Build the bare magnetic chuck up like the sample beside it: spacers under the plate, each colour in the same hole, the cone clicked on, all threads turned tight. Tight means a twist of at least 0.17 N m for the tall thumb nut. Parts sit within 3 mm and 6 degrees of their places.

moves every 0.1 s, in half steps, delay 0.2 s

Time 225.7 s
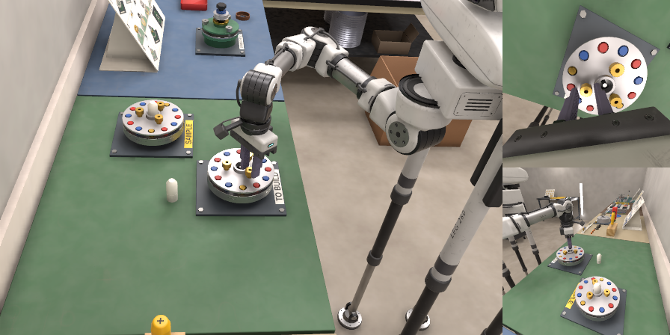C540 R513692477501600500427501568029e551648557

R500500500500386500500e497512501
R500502500500386500500e503488499
R500500500500388500500
R500500500500388500500e497514501
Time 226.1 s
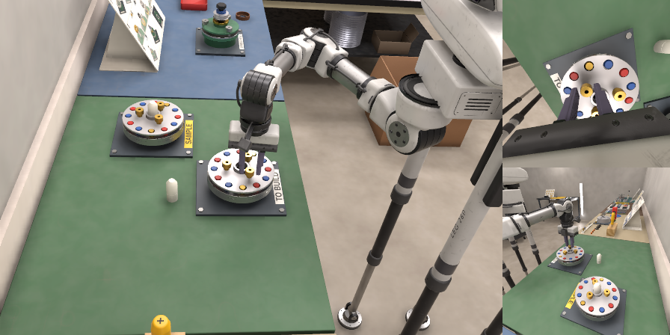C540 R513692477501600500400501493029e550648557

R498500499500386500500e502492501
R500500500500386500500e503490502
R502498501500388500500e499510502
R500500500500388500500e498504499
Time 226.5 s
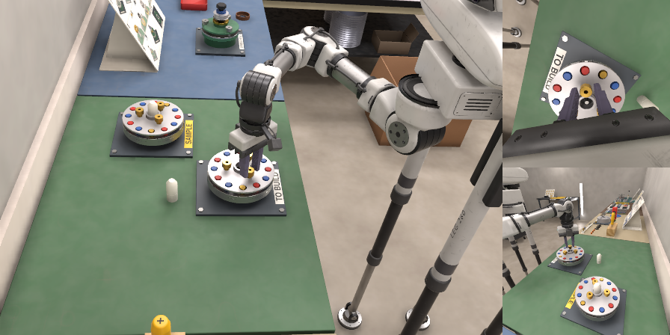C540 R513692477501600501437501423029e551648557

R500502500500386500500e503486499
R500500500500386500500
R500500500500388500500e494522498
R500502500500388500500
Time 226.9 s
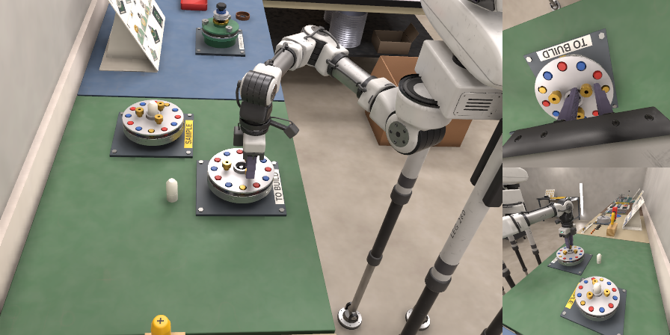C540 R513692477501600501513501401029e551647557

R500500500500394500500e496522499
R500500500500432500500
R500500500500474500500
hold
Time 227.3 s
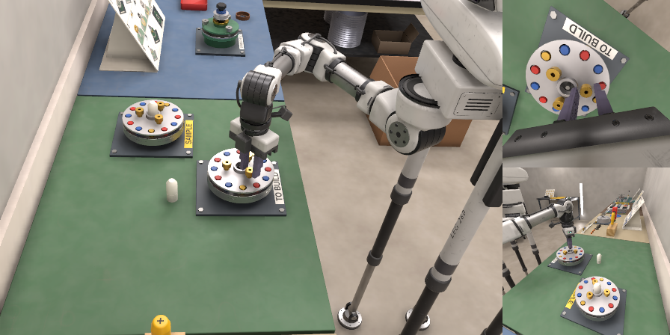C540 R513692477501600501578500438029e549652557

R500500500500500500471
hold
hold
hold
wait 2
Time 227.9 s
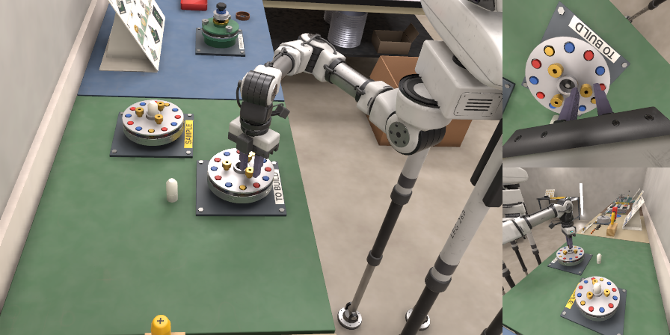C540 R513692477501600501581500441021e549652557

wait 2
R501500498500546500500
R500500500500590500500e504478501
R500500500500610500500
R500500500500612500500e509470504
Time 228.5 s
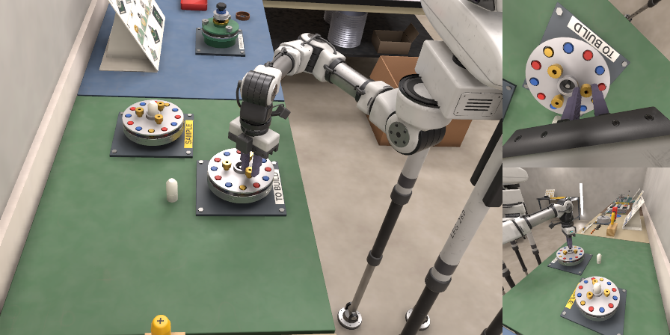C540 R513692477501600501574500432021e549652557

R500500500500614500500
R500500500500614500500e511464502
R500500500500612500500
R500500500500612500500e510464500
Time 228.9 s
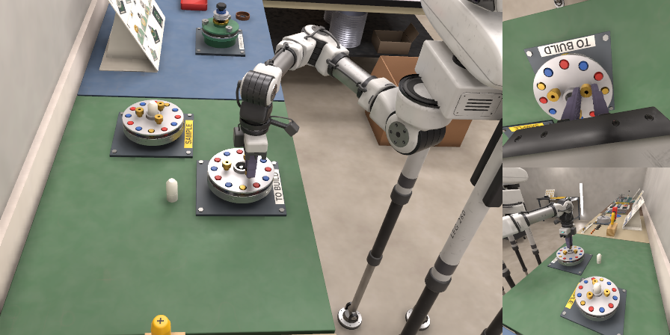C540 R513692477501600501502501400021e551646557

R500500500500612500500
R500498500502614501500e509462497
R499498502500614500500e512460496
R499498502500612500500
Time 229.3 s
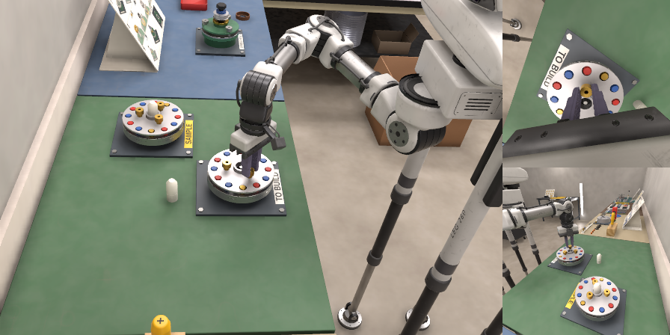C540 R513692477501600500429501430021e553639557

R499498502500612500500e512460493
R499498502502612501500
R499498502502614501500e503490499
R501498503500614500500
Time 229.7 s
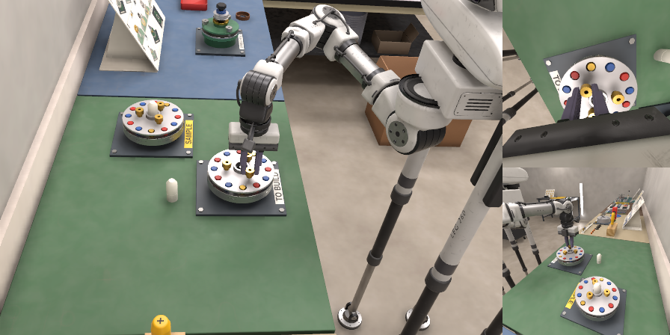C540 R513692477501600500400501504021e555631556

R502498501500612500500e497508501
R502498501500612500500
R502498501500612500500e498502499
R502498501500612500500e498502499
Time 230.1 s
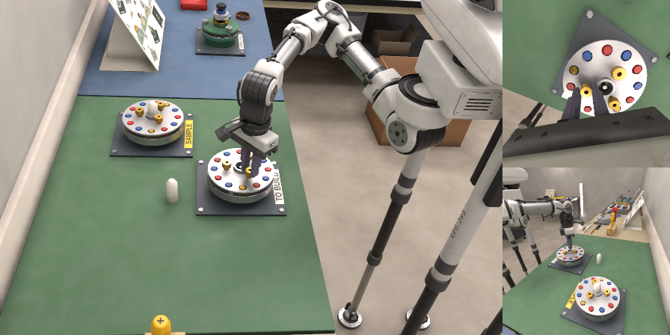C540 R513692477500600500434500575021e556630556

R502498501500612500500
R502498501500614500500e498502499
R502498501500614500500
R500498500498612499500e500502500
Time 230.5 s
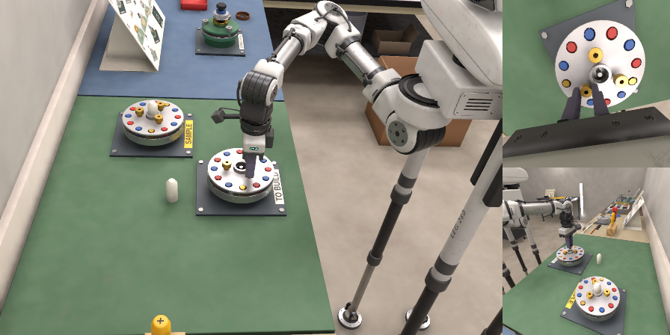C540 R513692477500600500509500600021e556629556

R500498500500612500500e499504502
R500498500500612500500
R500498500500612500500e504486498
R500498500500606500510e503494499
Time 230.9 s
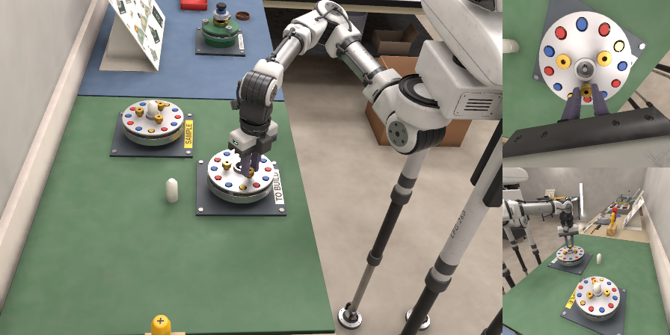C540 R513692477501600501579499561021e556630556

R500498500500568500508
R500498500500526500500
hold
R500498500500500500500
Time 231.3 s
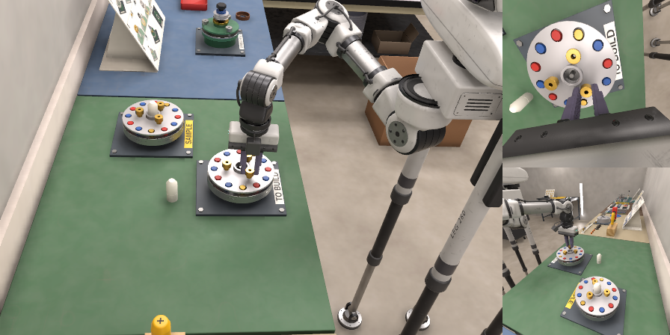C540 R513692477501600501600499497021e556628555

hold
R500500500500492500500
R500500500500454500500
R500502500500414500500
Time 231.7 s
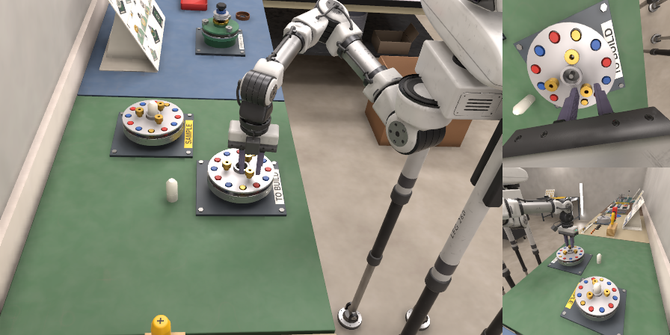C540 R513692477501600501600499495029e556628555

R500502500500392500500e488540507
R500500500500388500500
R501500498500388500500
R501500498500388500500e491534503
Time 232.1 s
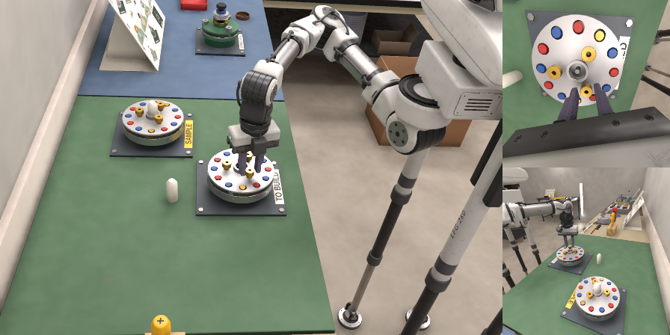C540 R513692477501600501589499545029e554634557

R500502500500386500500
R500500500500386500500
R500500500501386498500e490532500
R500500500500388500500
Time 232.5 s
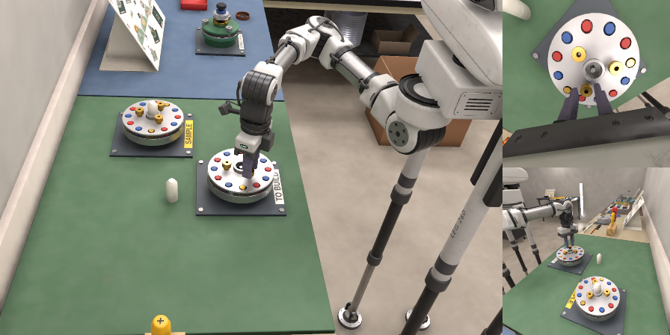C540 R513692477500600500529500596029e552642557

R500500500500388500500e492524497
R500500500500388500500e498502499
R500500500502386501500e503488502
R502500501502386501500
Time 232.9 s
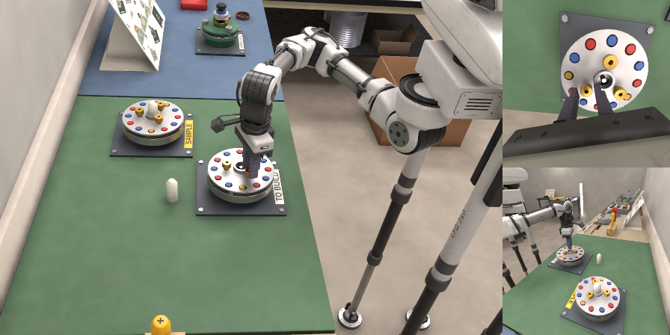C540 R513692477501600500450501586029e551648557

R500500500500388500500e499510502
R500500500500388500500e503488499
R500500500500388500500e503492502
R500500500500386500500
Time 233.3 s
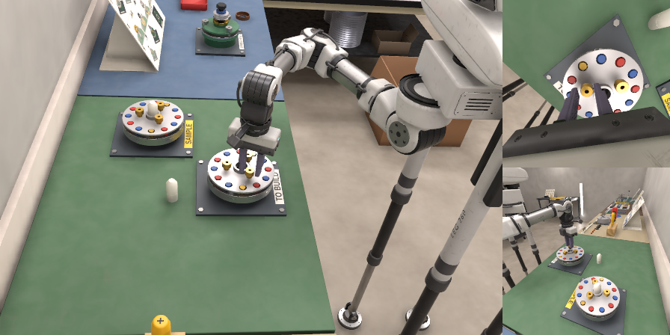C540 R513692477501600500403501522029e550649557

R500500500500386500500e502496501
R500500500500388500500e503486499
R502500501500388500500
R500500500500386500500e498504499
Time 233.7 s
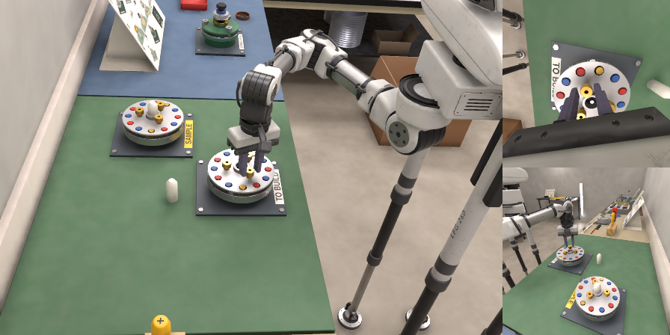C540 R513692477501600500417501444029e551648557

R497502501500386500500e503484499
R500500500500388500500
R501500498500388500500e497512501
R500500500500386500500e502494501
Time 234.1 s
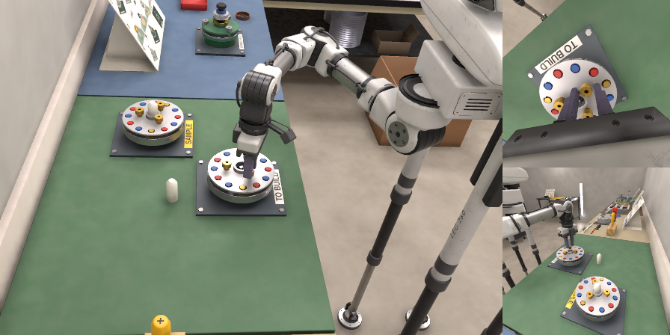C540 R513692477501600501484501401029e551647557

R500500500500386500500e502494501
R500500500500394500500
R500500500500434500500
R500500500500474500500
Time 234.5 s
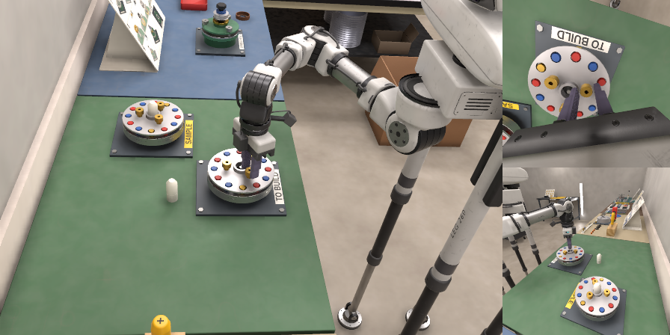C540 R513692477501600501561500421029e551647557

hold
R500500500500500500471
hold
hold
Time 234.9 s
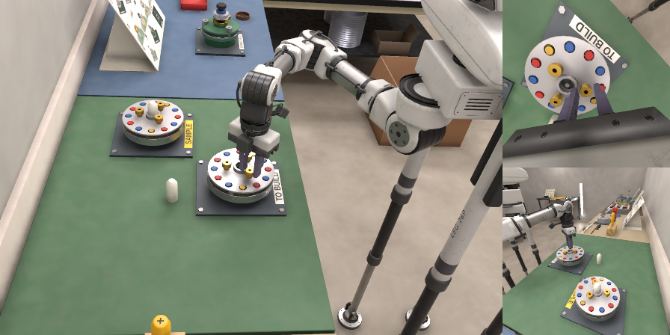C540 R513692477501600501582500443029e550650557

hold
hold
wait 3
R500500500500546500500e507482505
R500500500500592500500
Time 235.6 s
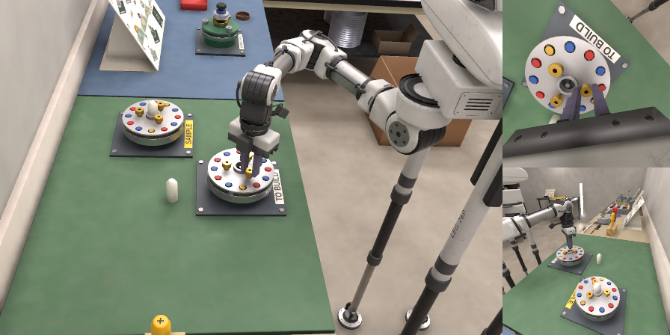C540 R513692477501600501582500443022e550650557

R500500500500612500500e509466501
R500500500500612500500
R500500500500612500500e510464500
R500500500500612500500
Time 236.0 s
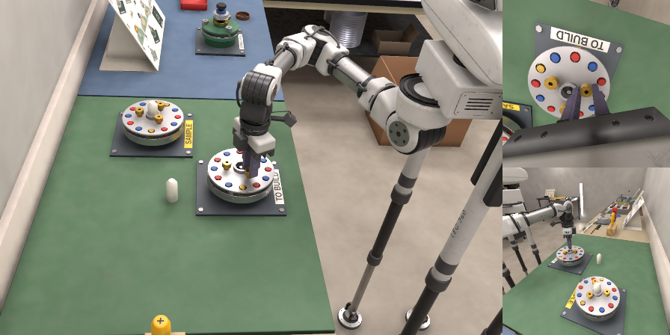C540 R513692477501600501542500409022e551646557

R500500500500614500500e511460498
R500500500500614500500
R500500500500614500500e511460495
R499500502500612500500
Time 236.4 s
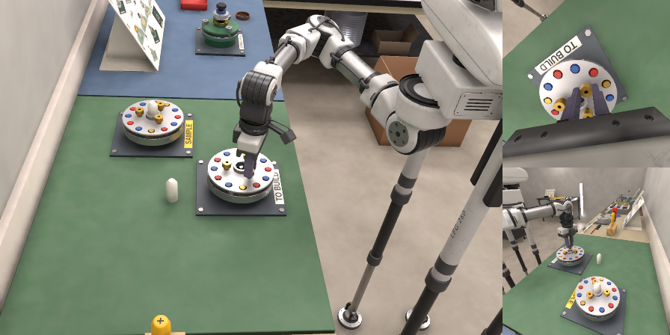C540 R513692477501600500463501407022e553638557

R499498502500612500500e513458495
R499498502500614500500e506478495
R500500500500614500500e499494494
R500500500500612500500
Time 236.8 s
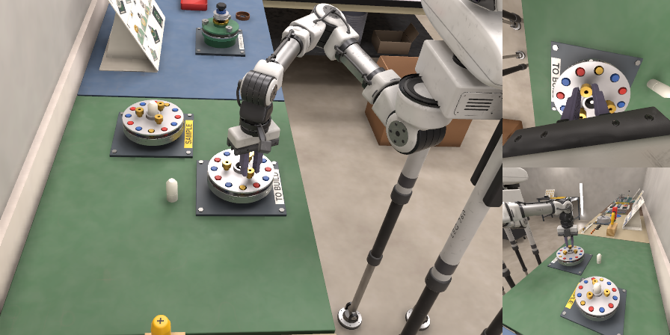C540 R513692477501600500407501463022e555631556

R500500500500612500500e499504502
R500500500500614500500
R500500500500614500500e496508499
R500500500500614500500
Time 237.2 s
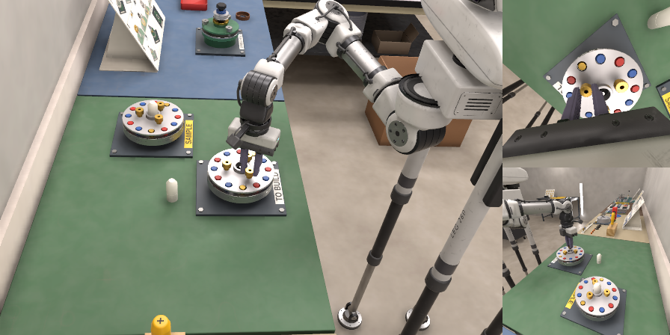C540 R513692477500600500410500543021e556629556

R500500500500612500500e497504498
R500500500500612500500e499504502
R500500500500614500500
R500500500500614500500e500498500
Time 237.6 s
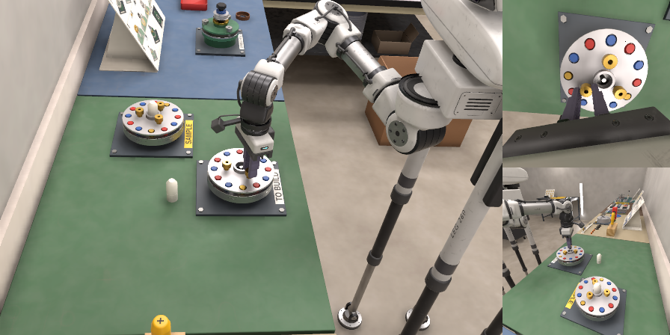C540 R513692477500600501469500595021e556630556

R499500502500614500500
R499500502500612500500e501504503
R499500502500614500500e501504503
R499500502500614500500
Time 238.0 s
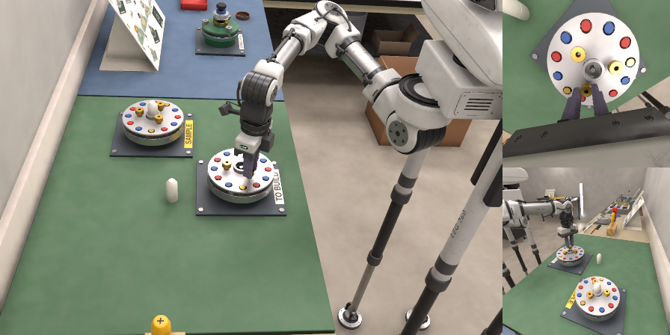C540 R513692477501600501549499587021e556629556

R500500500500614500500e506486499
R499500502500606500510e502498501
R499500502500568500508
hold
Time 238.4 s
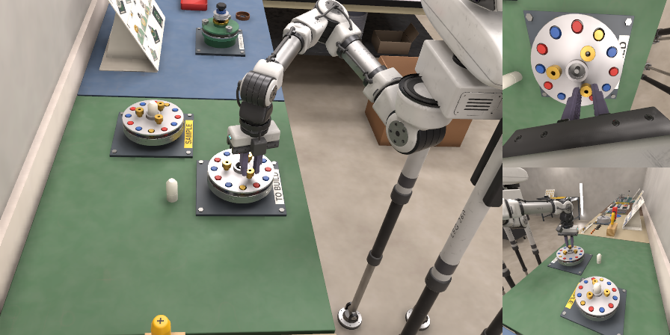C540 R513692477501600501597499524021e556628555

hold
hold
hold
R501500498500492500500
